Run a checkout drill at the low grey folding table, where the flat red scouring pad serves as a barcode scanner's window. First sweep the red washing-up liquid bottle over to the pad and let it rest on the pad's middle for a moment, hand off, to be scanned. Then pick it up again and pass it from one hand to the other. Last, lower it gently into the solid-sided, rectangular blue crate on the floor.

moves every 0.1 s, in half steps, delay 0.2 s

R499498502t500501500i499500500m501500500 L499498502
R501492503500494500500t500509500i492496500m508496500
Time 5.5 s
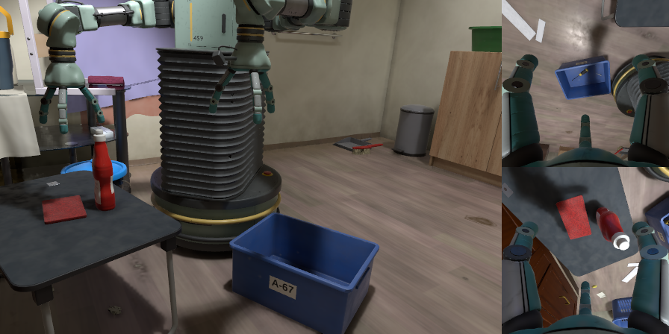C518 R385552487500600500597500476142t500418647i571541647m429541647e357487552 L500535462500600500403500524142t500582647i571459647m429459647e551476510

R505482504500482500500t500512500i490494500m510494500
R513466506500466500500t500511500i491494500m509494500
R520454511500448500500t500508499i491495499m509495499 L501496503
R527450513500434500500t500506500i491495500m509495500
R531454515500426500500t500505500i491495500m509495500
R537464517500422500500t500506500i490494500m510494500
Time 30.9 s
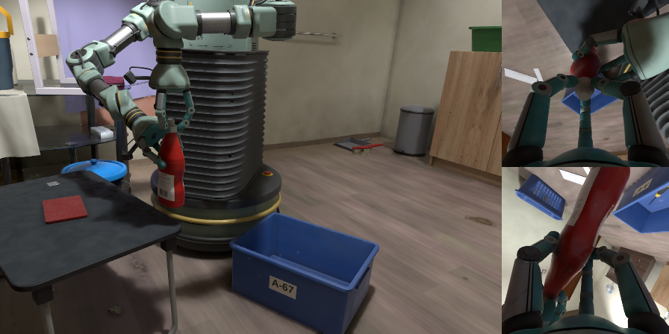C518 R454571480573547451556500583031t500448653i506508645m495507644e367521560 L453549475500600500428500569023t500518645i518490646m483490646e517483505

Rt500497500i504500499m497500499
Rt500497501i504501500m496501500
Rt500490499i513505501m487505501
R501498503t500479496i529514501m471513501
Rt500478495i539519502m461520502
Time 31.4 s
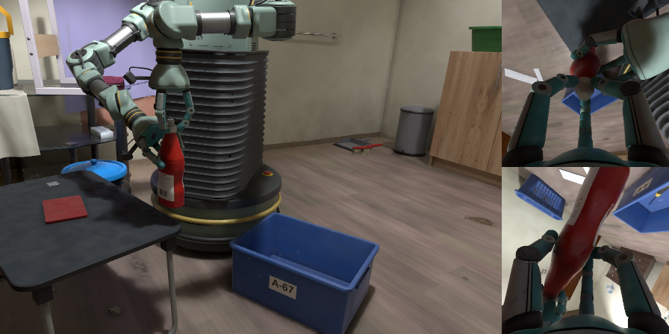C518 R454571480573547451556500583040t500443653i510510645m491510645e367521560 L453549475500600500428500569023t500518645i518490646m483490646e516483505

Rt500484496i534517501m465518501
Rt500492497
hold
Rt500500498
Rt500503500
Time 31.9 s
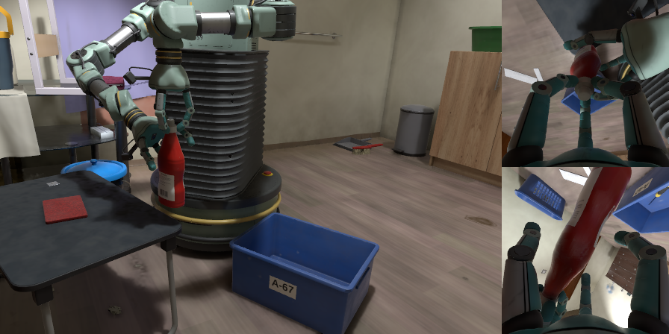C518 R454571480573547451556500583119t500419647i552530647m448531647e367521560 L453549475500600500428500569023t500518645i518490646m483490646e516483505

Rt500507500
Rt500508500
Rt500507500i501500500
Rt500506500
Rt500506500
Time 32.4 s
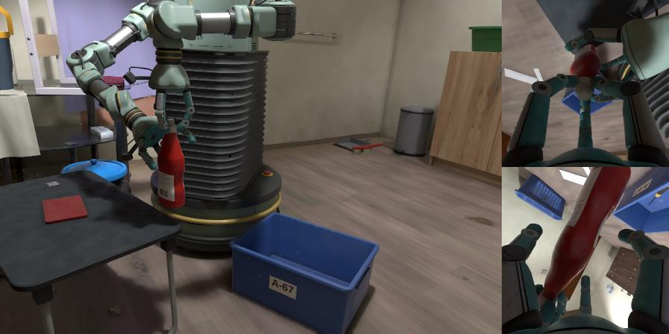C518 R454571480573547451556500583116t500426647i554531647m446532647e367521560 L453549475500600500428500569023t500518645i518490646m483490646e516483505

Rt500507500
Rt500506500
hold
hold
R498494506
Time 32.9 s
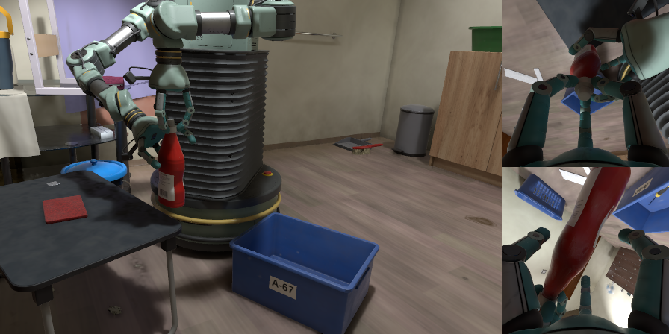C518 R454571480573547451556500583110t500436647i554531647m446532647e367521560 L453549475500600500428500569023t500518645i518490646m483490646e516483505

R490494511
R473492523 L503494503
R452492535 L507494504
R435490548 L521494513498502499500
R423488554 L542494525500506500500
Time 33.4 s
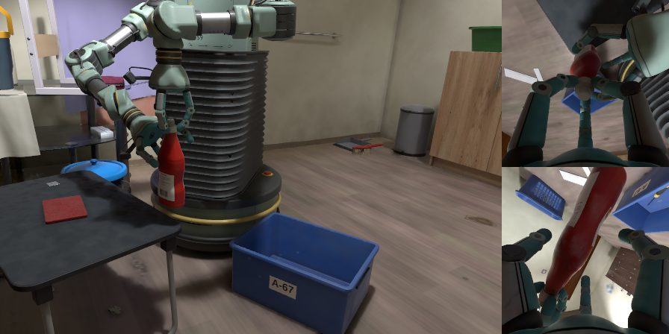C518 R451571483573547451556500583109t500437647i554531647m446532647e364520562 L453549475500600500428500569023t500518645i518490646m483490646e517483505

R420486557 L570494543500510500500
R419486559 L593494555500512500500e605504508
R427488554 L609494564500514500500e623504516
R440490545 L616496569500514500500e627504524
R460490531 L618498569500516500500e623502531
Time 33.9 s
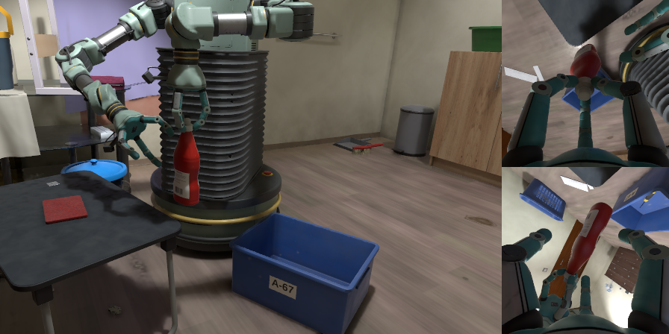C518 R435570493573547450556500583109t500437647i554531647m446532647e350519575 L466549482500600500432500574023t500518645i518490646m483490646e533484506

L617502571501516498500e620504538
L617506571503518499500e616500543
L618508569503518499500e614502551
L616512569502520501500
L616514569500520500500
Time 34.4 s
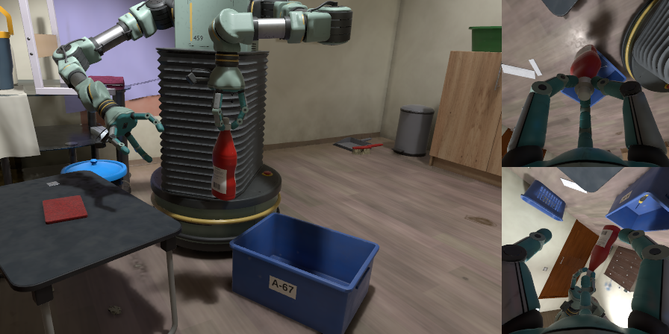C518 R430569497573547451556500583109t500437647i554531647m446532647e346519580 L490551496500600500441500581023t500518645i518490646m483490646e558484514

L616520570500520500500
L614524568501520498500
L612530567501522498500
L611536567501524498500
L609542566500524500500
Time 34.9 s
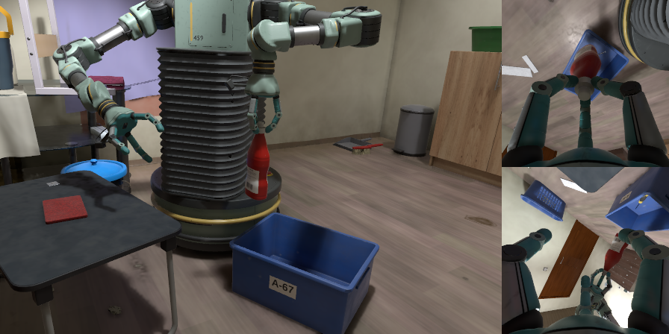C518 R430569497573547451556500583109t500437647i554531647m446532647e346518580 L513556509500600500454500589023t500518645i518490646m483490646e580484528

L607548565500526500500t500474485i466521472m534518474
L602558562500526500500
L596568560500528500500
L588576553500530500500
L581584548500530500500
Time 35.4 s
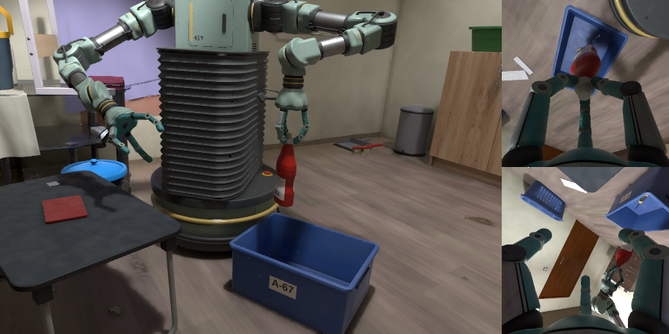C518 R430569497573547451556500583109t500437647i554531647m446532647e346518580 L535567521500600500470500595023t500518645i518490646m484490645e596485547

L566582541501528498500
L551570532500524500500
L531548521500516500500
L517524512i464519472m532519475
hold
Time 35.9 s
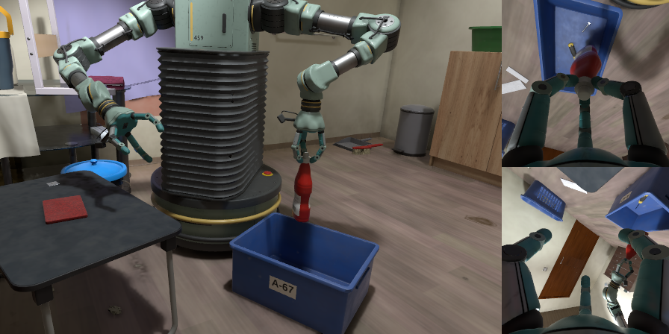C518 R430569497573547451556500583109t500437647i554531647m446532647e347518580 L548583529500600500488500599023t500518645i519491646m484489645e601486555

hold
hold
hold
hold
R497498501
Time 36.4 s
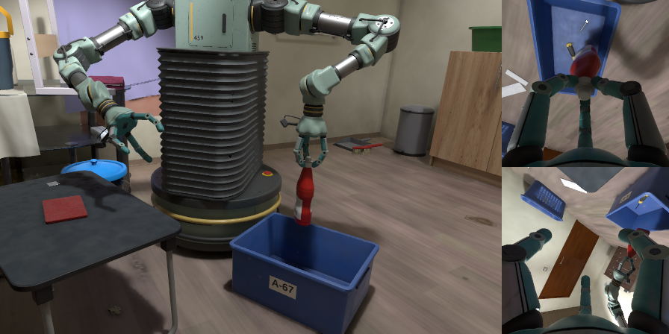C518 R430569497573547451556500583109t500437647i554531647m446532647e347518580 L549585529500600500489500599023t500518645i518490646m483490645e601487556

L498492499
hold
hold
hold
L497494501
hold
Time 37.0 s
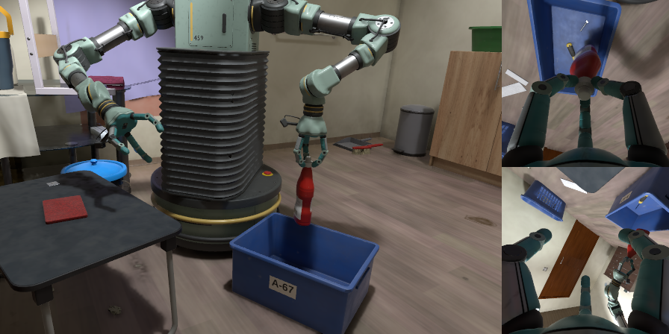C518 R430569497573547451556500583109t500437647i554531647m446532647e347519580 L548585529500600500489500599023t500518645i518490646m483490645e601486556

L497496501
L499510502
L501528503
L504558501
L504582501
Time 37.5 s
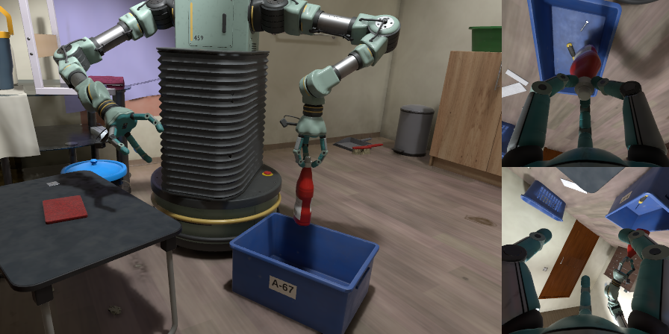C518 R430569497573547451556500583109t500437647i554531647m446532647e347519580 L548586529500600500489500599023t500518645i518490646m483490645e600487555

R499496502 L504600501
L501608503
L501610503
L499610502e458566469
L499606502
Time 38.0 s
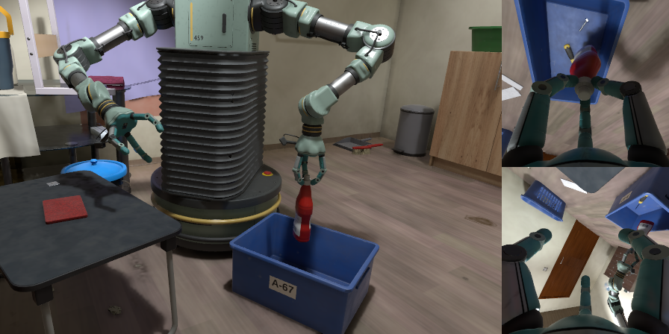C518 R430569497573547451556500583109t500437647i554531647m446532647e346519580 L549604529500600501489499599023t500518645i518490646m483490646e595498550

L499602502
L499592502
L500578500
L500564500
L500552500
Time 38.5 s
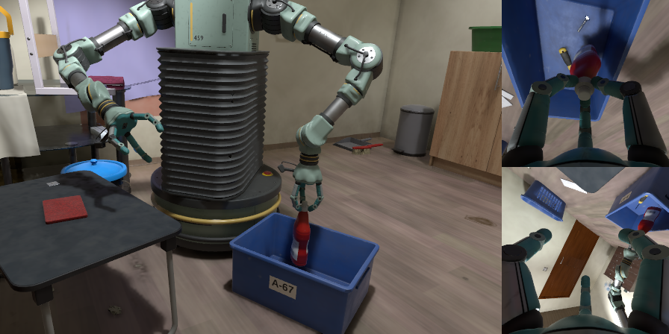C518 R430569497573547451556500583109t500437647i554531647m446532647e346518580 L549626529500600500489499599023t500518645i518490646m483490645e586511546

L499540502
L499530502
L499524502
L500518500
L500514500
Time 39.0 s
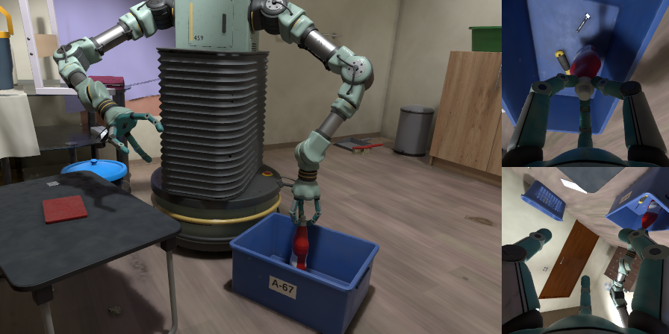C518 R429569497573547451556500583109t500437647i554531647m446532647e346518580 L549637529500600500489500599023t500518645i518490646m483490646e581518545

L500508500
hold
hold
hold
hold
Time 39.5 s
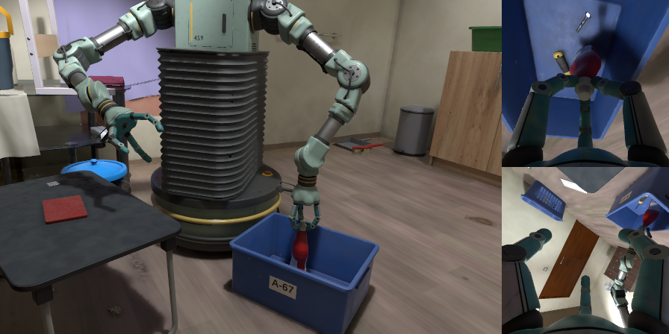C518 R429569497573547451556500583109t500437647i554531647m446532647e346518580 L549640529500600500489500599023t500518645i518490646m483490645e580520545

hold
L500498500
Lt501474485i464519471m532520474
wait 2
Lt501486494i480511489m518511490
Lt500499500i500501500m501500500
Lt500501500i501500500m499499500
Lt500502500i502499500m499498500
Lt500503499i502498499m498498499
Lt500508500i507496500m493496500
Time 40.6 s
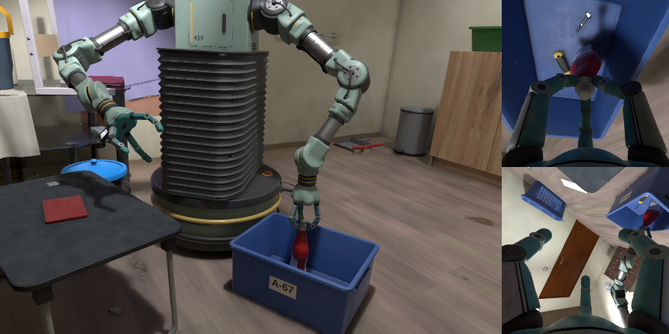C518 R429569497573547451556500583109t500437647i554531647m446532647e346519580 L549640529500600500489500599028t500521646i520489646m481489646e580520545

Lt500519500i514492500m485492500
Lt500521500i513492501m486492501
Lt500512500
Lt500503500i504497500m495497500
hold
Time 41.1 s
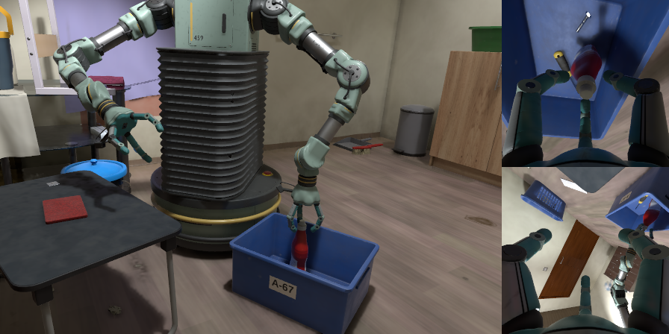C518 R429569497573547451556500583109t500437647i554531647m446532647e346519580 L549640529500600500489500599064t500543646i533481647m467481646e580520545

Lt500498500
L499492502
L499484502
L500468500
L500450500
L500432500
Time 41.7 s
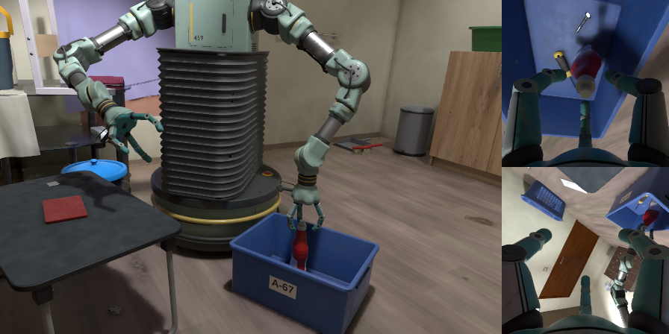C518 R429569497573547451556500583109t500437647i554531647m446532647e346519580 L549639529500600500489500599066t500541646i535480646m465480646e581519545

L501416503
L499402502
L499390502
L499382502
L500376500
